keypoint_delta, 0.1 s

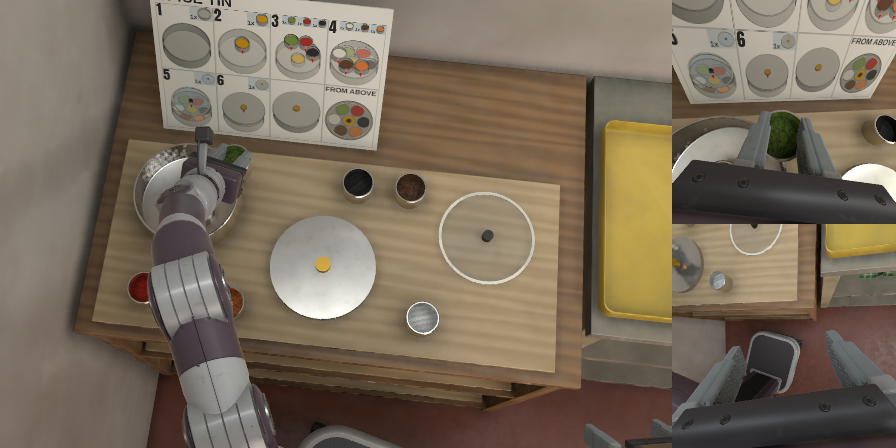R 420 1144 42, -19 90 39, 98 18 7, 94. L -169 1278 516, 23 70 67, 94 0 -33, 33. Base. Camera 1423, 1 96 29, 100 -1 0

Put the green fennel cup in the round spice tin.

R500500500 L462499498482500512470500499 B500500500
